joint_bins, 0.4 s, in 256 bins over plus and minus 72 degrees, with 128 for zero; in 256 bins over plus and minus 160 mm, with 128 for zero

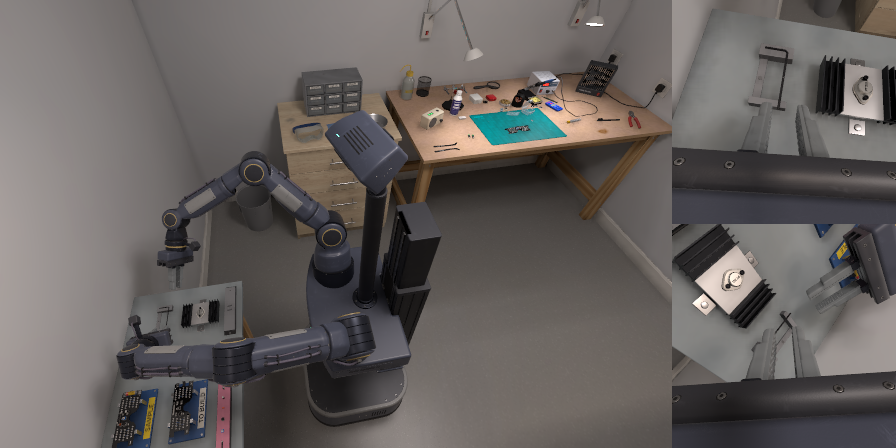R joints 2 41 1 76 25 55 16, 604 -103 137, 18 65 -73, 46 60 65, 16. L joints 3 63 14 52 14 61 91, 659 22 73, 6 -71 -71, -100 -8 0, 24. Torso joints 444. Base. Camera 179 595 1150, -11 -65 -75, -98 18 0

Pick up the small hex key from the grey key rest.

144 148 145 97 133 163 88 37 124 140 128 114 127 134 126 55 128 128 128 128
